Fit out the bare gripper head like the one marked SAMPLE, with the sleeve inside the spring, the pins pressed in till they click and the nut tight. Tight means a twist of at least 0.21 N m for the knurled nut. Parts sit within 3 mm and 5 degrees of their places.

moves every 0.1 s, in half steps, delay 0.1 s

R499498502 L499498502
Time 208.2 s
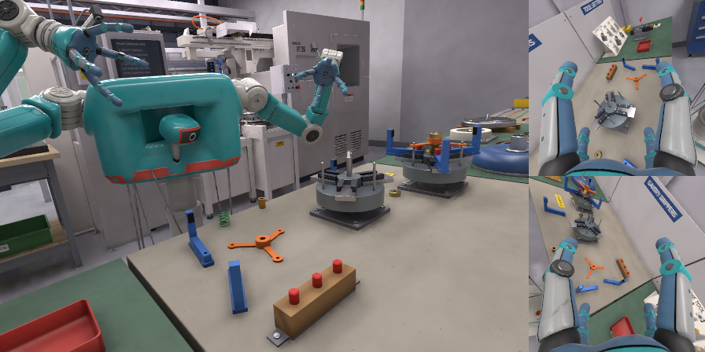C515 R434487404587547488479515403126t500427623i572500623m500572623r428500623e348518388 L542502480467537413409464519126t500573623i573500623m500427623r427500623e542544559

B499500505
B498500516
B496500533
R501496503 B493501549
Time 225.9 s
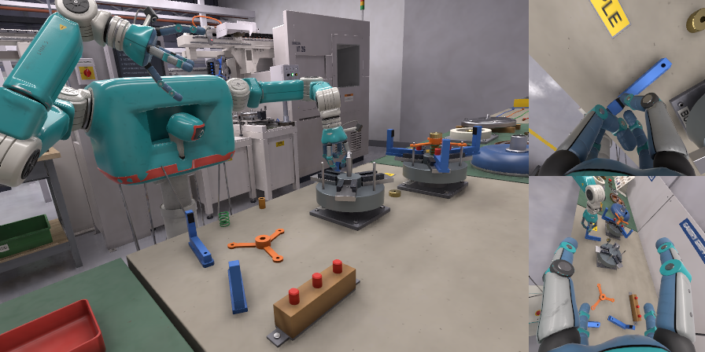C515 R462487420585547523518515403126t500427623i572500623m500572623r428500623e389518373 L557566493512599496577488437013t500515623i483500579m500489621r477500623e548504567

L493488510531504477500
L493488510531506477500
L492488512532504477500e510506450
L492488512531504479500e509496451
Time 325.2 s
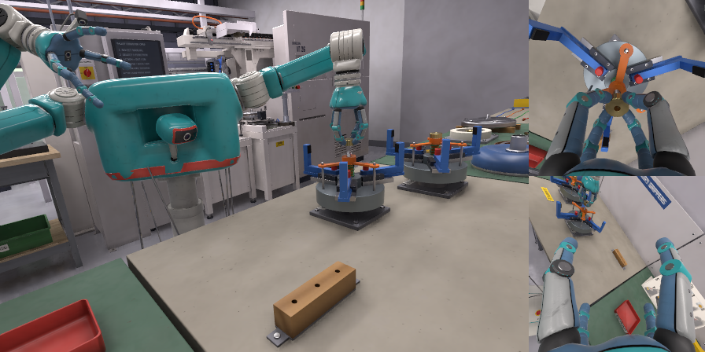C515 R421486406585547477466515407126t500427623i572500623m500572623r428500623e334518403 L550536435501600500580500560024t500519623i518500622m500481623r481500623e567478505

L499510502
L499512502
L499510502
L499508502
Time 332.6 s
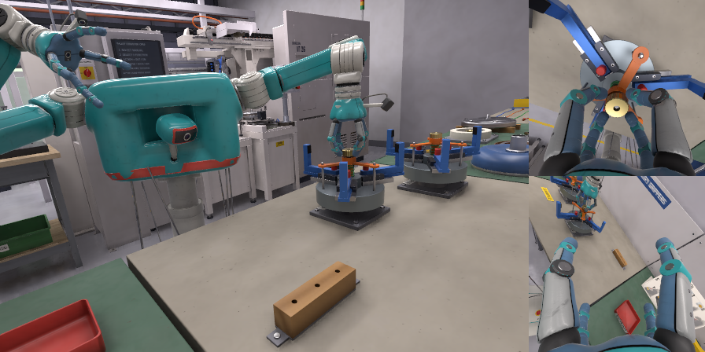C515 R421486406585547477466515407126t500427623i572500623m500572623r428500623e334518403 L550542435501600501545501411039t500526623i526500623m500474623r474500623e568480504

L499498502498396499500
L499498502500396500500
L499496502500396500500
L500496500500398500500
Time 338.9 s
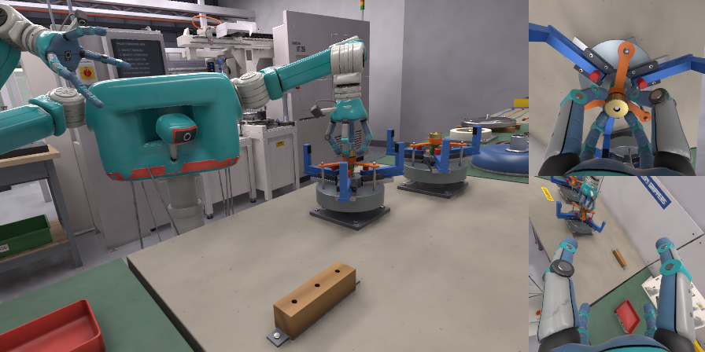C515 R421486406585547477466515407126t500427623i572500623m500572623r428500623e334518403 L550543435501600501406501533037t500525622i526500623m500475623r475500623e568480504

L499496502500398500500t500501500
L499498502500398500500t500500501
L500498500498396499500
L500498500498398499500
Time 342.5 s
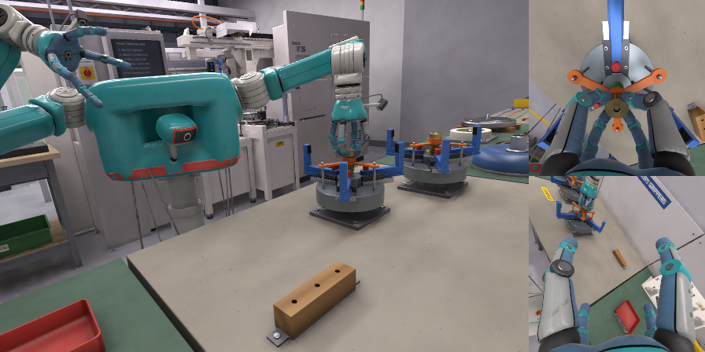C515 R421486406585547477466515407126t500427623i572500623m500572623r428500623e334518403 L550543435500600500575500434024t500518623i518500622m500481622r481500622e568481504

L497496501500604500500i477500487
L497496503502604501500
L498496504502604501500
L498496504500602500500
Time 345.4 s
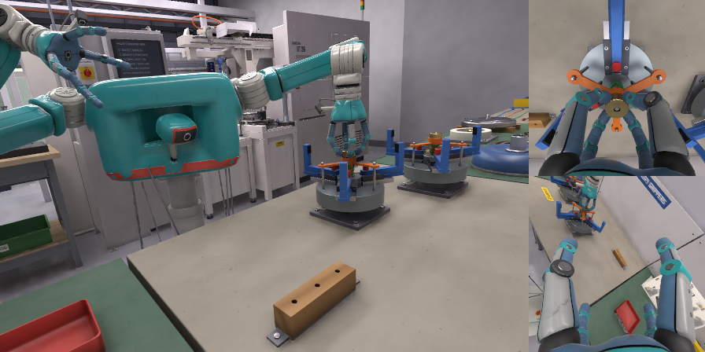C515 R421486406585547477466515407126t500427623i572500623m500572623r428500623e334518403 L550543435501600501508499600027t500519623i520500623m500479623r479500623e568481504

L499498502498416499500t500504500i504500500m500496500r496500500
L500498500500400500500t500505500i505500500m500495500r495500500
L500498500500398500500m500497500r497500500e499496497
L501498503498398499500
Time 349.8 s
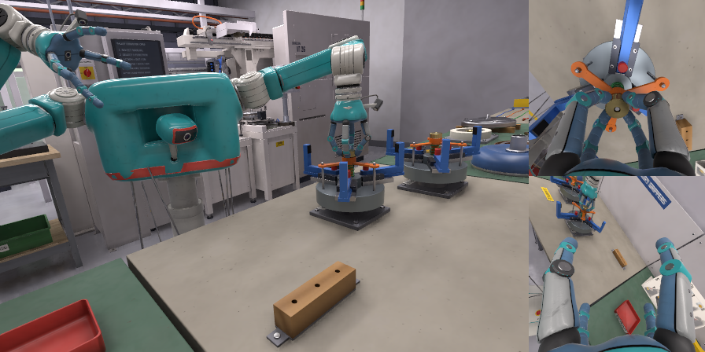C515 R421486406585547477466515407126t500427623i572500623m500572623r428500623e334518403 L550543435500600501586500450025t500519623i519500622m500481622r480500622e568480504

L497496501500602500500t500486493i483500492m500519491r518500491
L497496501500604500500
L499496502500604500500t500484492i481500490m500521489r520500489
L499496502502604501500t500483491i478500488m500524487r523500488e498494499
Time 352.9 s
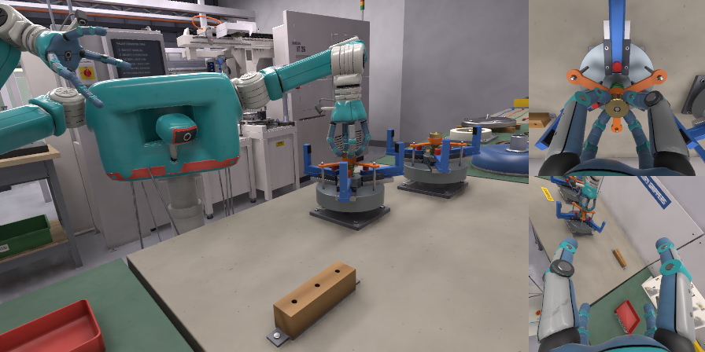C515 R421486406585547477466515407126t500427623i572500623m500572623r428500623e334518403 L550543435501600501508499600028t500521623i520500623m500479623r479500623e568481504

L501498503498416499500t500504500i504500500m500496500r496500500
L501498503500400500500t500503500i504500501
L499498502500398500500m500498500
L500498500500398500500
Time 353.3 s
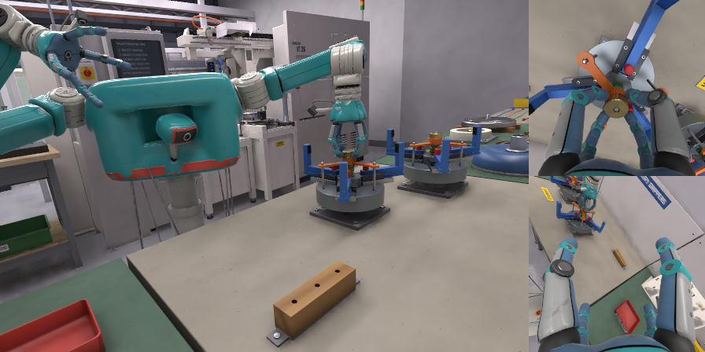C515 R421486406585547477466515407126t500427623i572500623m500572623r428500623e334518403 L550543435501600501456500590036t500525623i524500623m500475623r475500623e568481504

L500496500498398499500t500501500i501500500
L499496502498396499500e497492501
L499498502500396500500
L499496502500398500500
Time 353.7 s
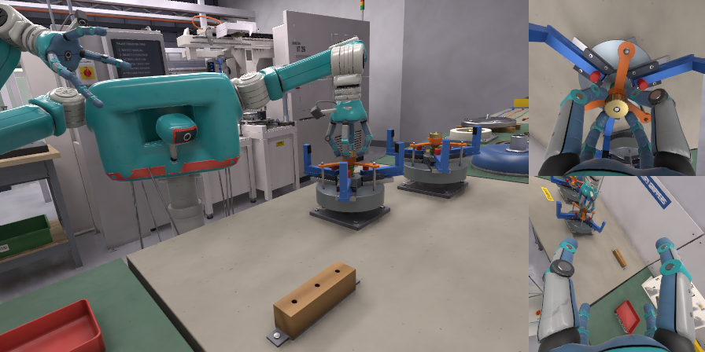C515 R421486406585547477466515407126t500427623i572500623m500572623r428500623e334518403 L550543435501600500409500542038t500526623i526500623m500474623r474500623e568480504

L501498503500398500500
L501498503498396499500
L499498502498398499500
L499498502500398500500
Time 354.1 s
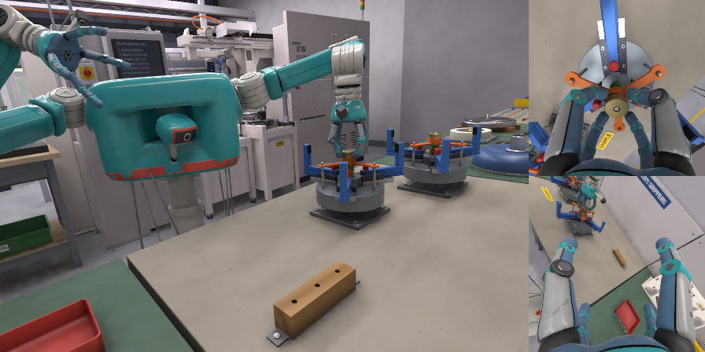C515 R421486406585547477466515407126t500427623i572500623m500572623r428500623e334518403 L550543435500600500410500456039t500526623i526500623m500474623r474500623e568480504

L500498500500396500500
L500496500501396498500
L499496502499396497500
L499498502498398499500
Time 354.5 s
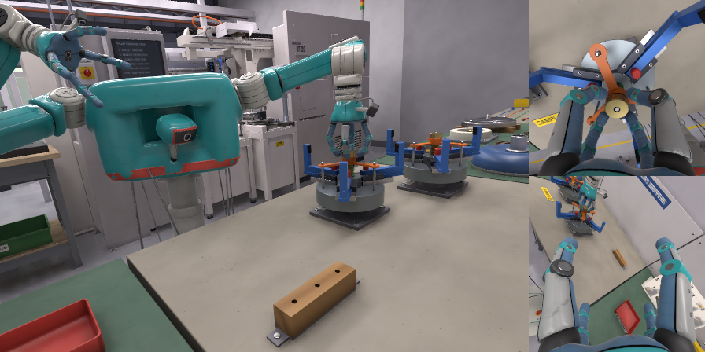C515 R421486406585547477466515407126t500427623i572500623m500572623r428500623e334518403 L550544435500600501458501409039t500526623i526500623m500474623r474500623e568481504

L499498502500398500500
L499498502500396500500
L500498500498396499500e498492499
L500496500498396499500
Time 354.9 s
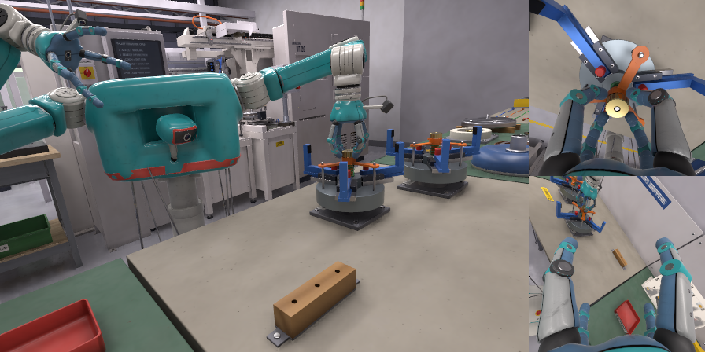C515 R421486406585547477466515407126t500427623i572500623m500572623r428500623e334518403 L550543435501600501534501406039t500526623i526500623m500474623r474500623e568481504

L499496502500398500500
L499498502500398500500
L499498502500396500500
L499498502500398500500
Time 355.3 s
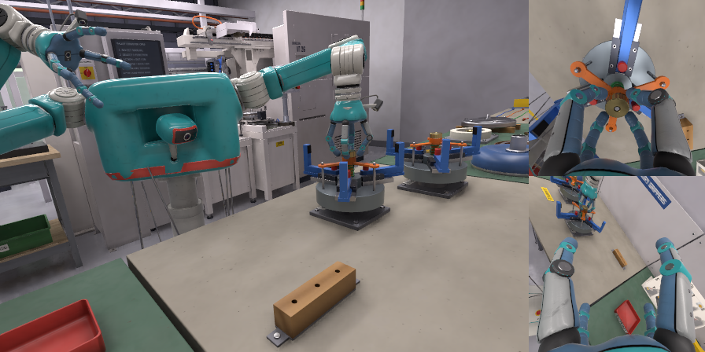C515 R421486406585547477466515407126t500427623i572500623m500572623r428500623e334518403 L550543435500600501591500458039t500526623i526500623m500474623r474500623e567480504

L501498503500398500500
L501498503498396499500
L500496500499404497500
L500496500500440500500
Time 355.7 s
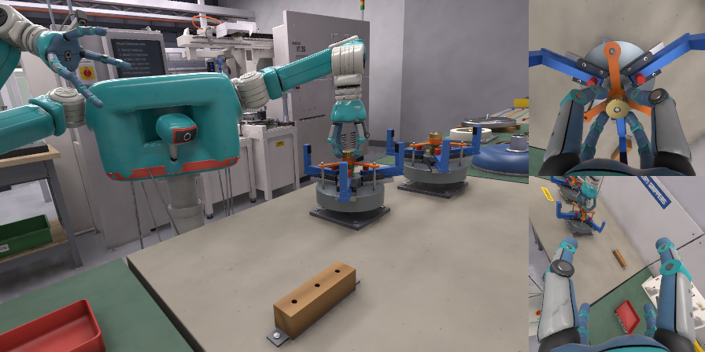C515 R421486406585547477466515407126t500427623i572500623m500572623r428500623e334518403 L550544435500600500590500543039t500526623i526500623m500474623r474500623e568480504

hold
L499498502500496500500
hold
hold
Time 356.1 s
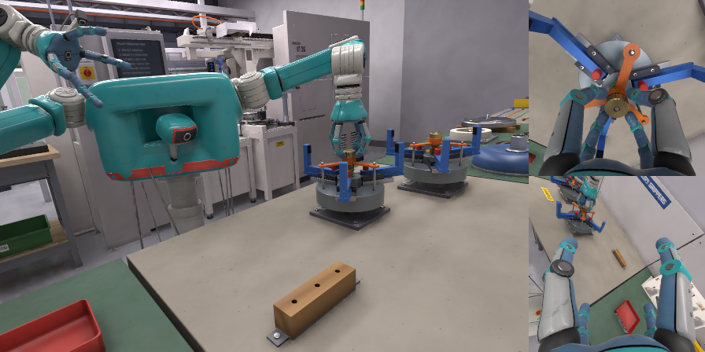C515 R421486406585547477466515407126t500427623i572500623m500572623r428500623e334518403 L550543435501600500576499566039t500526623i526500623m500474623r474500623e568480504

L499498502500504500500t500495500i496500500m500504500r504500500
L499498502500506500500t500494500i495500500m500505500r505500500
L499498502500506500500t500494500i495500500
L499498502500512500500t500494500i495500500m500505500r505500500
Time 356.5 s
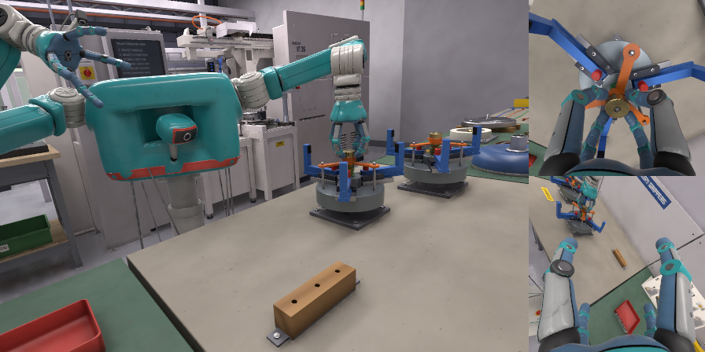C515 R421486406585547477466515407126t500427623i572500623m500572623r428500623e334518403 L550543435501600501577499564035t500524623i525500623m500476623r475500623e568480504

L499498502500546500500t500499500i495500500m500505500r505500500
L499496502500582500500i495500500m500501500r500500499
L500498500500598500500t500493497i493500497m500507497r507500497
L500498500502602501500t500483491i481500489m500520489r521500489
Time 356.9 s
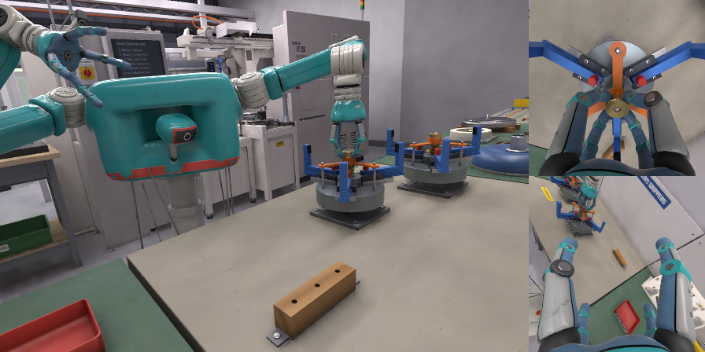C515 R421486406585547477466515407126t500427623i572500623m500572623r428500623e334518403 L550543435501600500594499535028t500521624i520500624m500479624r478500624e568480504

L500498500502602501500t500476486i471500480m500530481r531500481e499496497
L499496502500604500500t500481490i476500486m500524486r525500486
L497496501499602502500i477500487r524500487
L497496501500602500500t500481490i476500485m500525485r525500486
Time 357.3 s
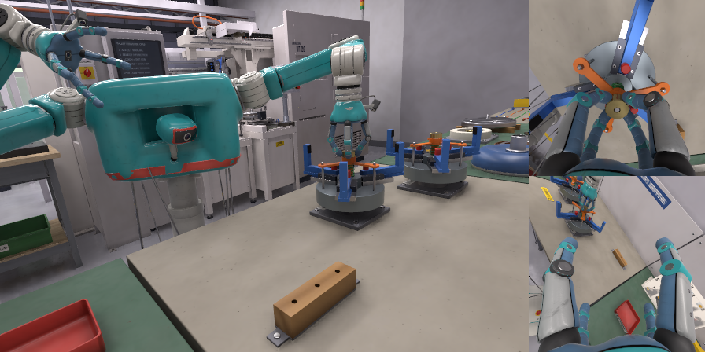C515 R421487406585547477466515407126t500427623i572500623m500572623r428500623e334518403 L550544435501600501591500458024t500518623i518500623m500481622r481500622e567480504

L497496501500602500500t500480489i474500484m500527484r526500485
L497496501500602500500t500478487i471500481m500529481r529500482
L497496501502604501500t500476485i469500478m500532478r532500479
L497496501502604501500
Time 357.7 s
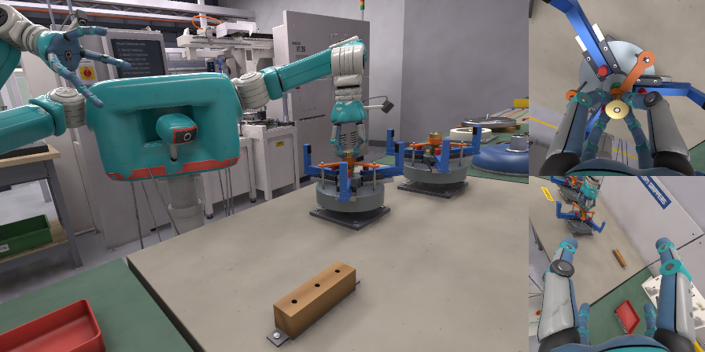C515 R421486406585547477466515407126t500427623i572500623m500572623r428500623e334518403 L550544435501600500537500407024t500518623i518500622m500481622r481500622e568480504

L497496501500602500500
L498496504499602502500t500476486
L498496504502602501500e498494499
L498496504502604501500
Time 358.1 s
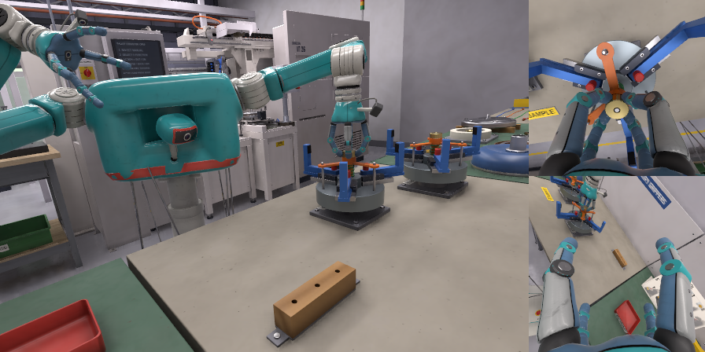C515 R421486406585547477466515407126t500427623i572500623m500572623r428500623e334518403 L550544435501600500460500408024t500518623i518500622m500481622r481500622e568481504

L498496504500604500500
L498496504500602500500
L498496504502602501500
L498496504502598501500
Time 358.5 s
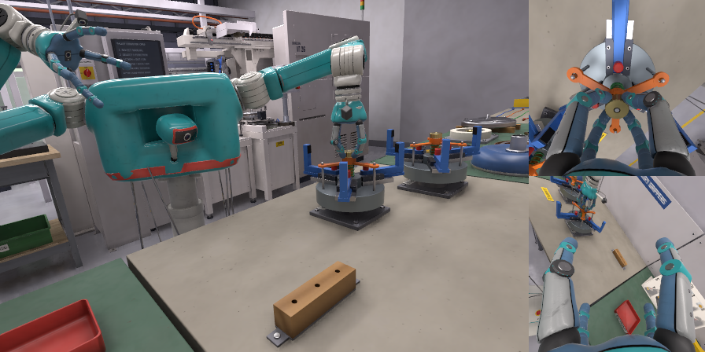C515 R421486406585547477466515407126t500427623i572500623m500572623r428500623e334518403 L550544435501600500407501463024t500518623i518500622m500481622r481500622e568480504

L498496504500582500500
L498496504500564500500
L498496504500556500500
L499496502500552500500
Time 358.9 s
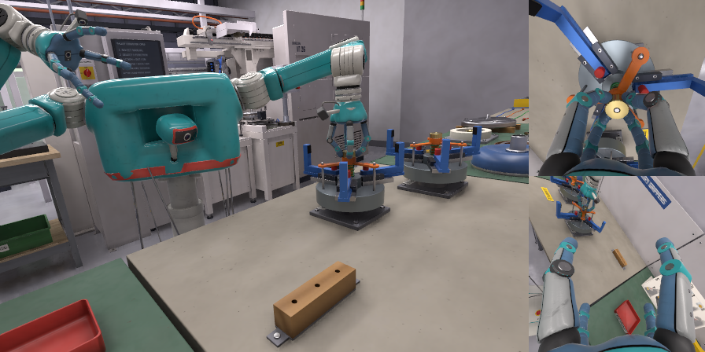C515 R421486406585547477466515407126t500427623i572500623m500572623r428500623e334518403 L550544435500600500403500523024t500518623i518500622m500481622r481500622e568481504

L499496502500540500500
L499496502500498500500
hold
hold
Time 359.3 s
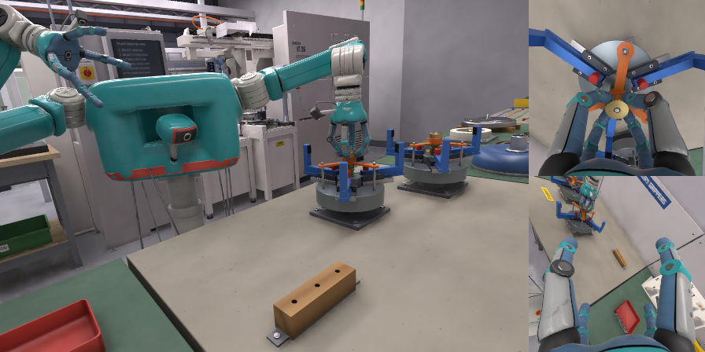C515 R421486406585547477466515407126t500427623i572500623m500572623r428500623e334518403 L550544435500600500411500546024t500518623i518500622m500481622r481500622e568481504

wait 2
Lt500478488i471500481m500530481r529500482
Lt500490495i486500493m500515493r514500493
L499494502t500501500i500500501m500500501r500500501
L499490502t500502500i502500500m500498500r498500500
L499480502t500503500i502500500m500497500r498500500
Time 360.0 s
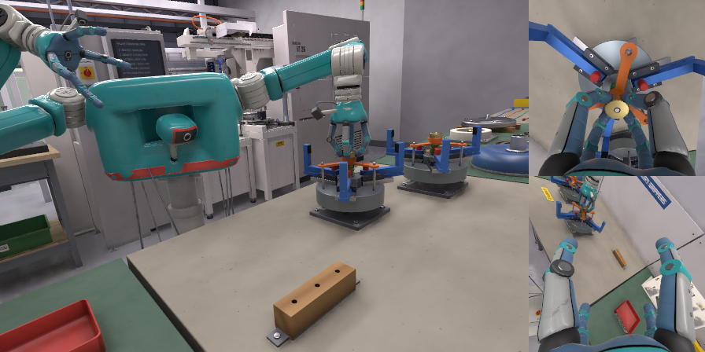C515 R421486406585547477466515407126t500427623i572500623m500572623r428500623e334518403 L550544435500600500408500540025t500519623i519500623m500481623r480500623e568481504

L500470504498500499500t500503500i503500499m500497499r497500499
L508454510495494498500t500509500i510500500m500491500r490500500
L517442516494488495500t500517500i518500500m500483500r482500500
L528442526488482492500t500517500i518500500m500483500r483500500
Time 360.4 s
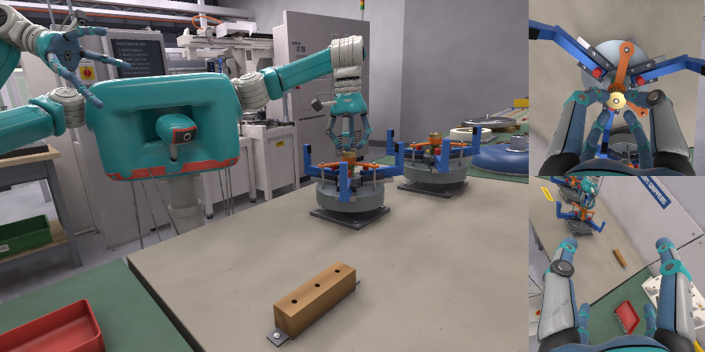C515 R421486406585547477466515407126t500427623i572500623m500572623r428500623e334518403 L550539435501600499408501540032t500523623i522500623m500477623r477500623e567479507

L536446532483476490500t500512500i513500500r488500500
L542450537481472489500
L542450537481472489500m500497500
L541454536480474491500
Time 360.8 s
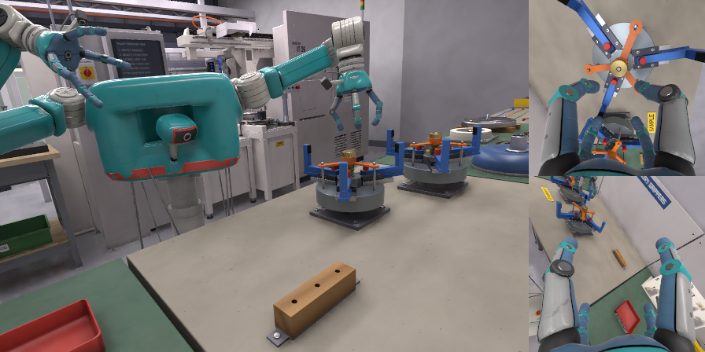C515 R421486406585547477466515407126t500427623i572500623m500572623r428500623e334518403 L559526442509599488403512521067t500541623i540500623m500460623r460500623e564475520

L538458533481476494500
L527468523485482495500
L517478516491488496500
hold
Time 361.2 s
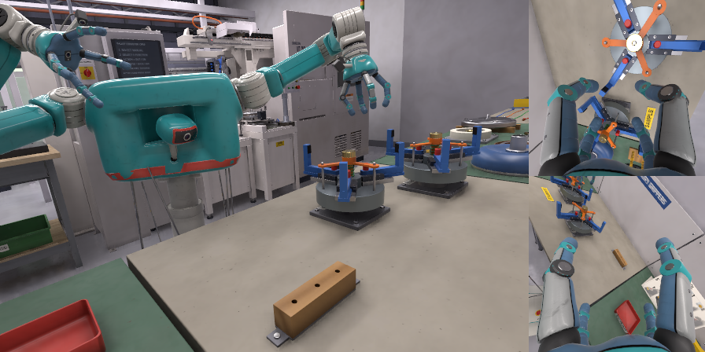C515 R421486406585547477466515407126t500427623i572500623m500572623r428500623e334518403 L567518448518596477402519502069t500541623i541500623m500459623r459500623e559472532

hold
L502498501500500500500
hold
hold
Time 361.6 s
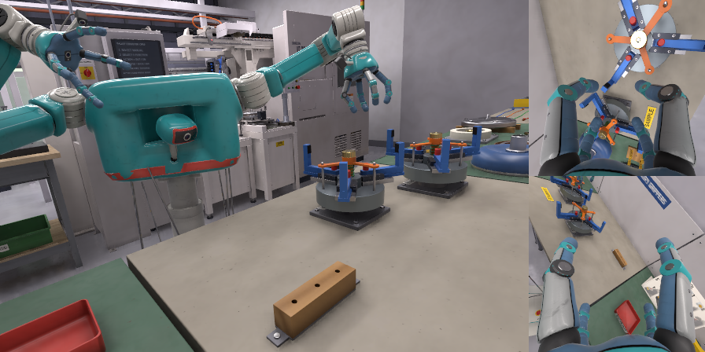C515 R421486406585547477466515407126t500427623i572500623m500572623r428500623e334518403 L568516449519595476402520499069t500541623i541500623m500459623r459500623e558472534

hold
hold
hold
hold
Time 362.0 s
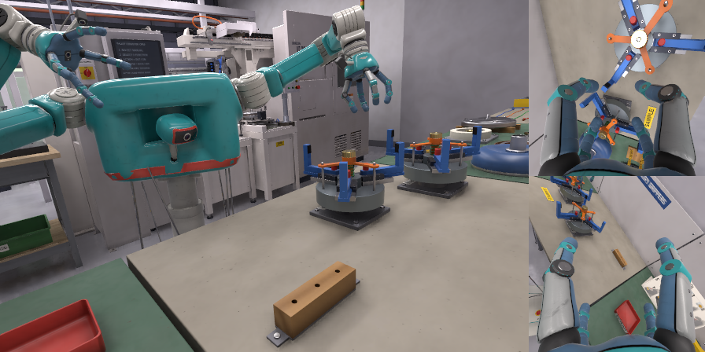C515 R421486406585547477466515407126t500427623i572500623m500572623r428500623e334518403 L568516449519595476402520499069t500541623i541500623m500459623r459500623e558472534

hold
hold
hold
hold
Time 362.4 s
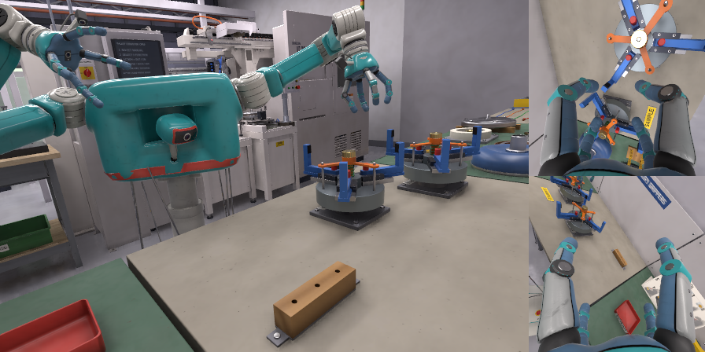C515 R421486406585547477466515407126t500427623i572500623m500572623r428500623e334518403 L568516449519595476402520499069t500541623i541500623m500459623r459500623e558472534

done
